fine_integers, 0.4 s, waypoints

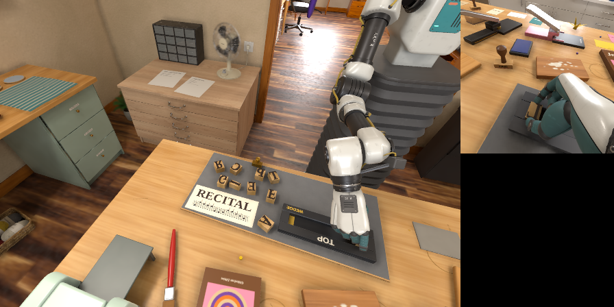R 627 -252 40, 8 47 -88, 98 -19 -1, 17, tips 15 24 124, 15 68 125, 6 45 63, -10 43 56, -22 42 51. Base. Camera 908 -552 559, -70 -9 -70, -15 99 2
62688,-25159,4039,-21402,-17559,-5316,1713,1517,2431,12402,1545,6814,12493,634,4476,6257,-1009,4338,5565,-2190,4197,5078,0,0,0

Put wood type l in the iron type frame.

62621,-25174,4312,-21402,-17557,-5317,1803,1533,2243,12411,1538,7008,12509,635,4484,6259,-1022,4367,5545,-2122,4117,5135,2,-18,0
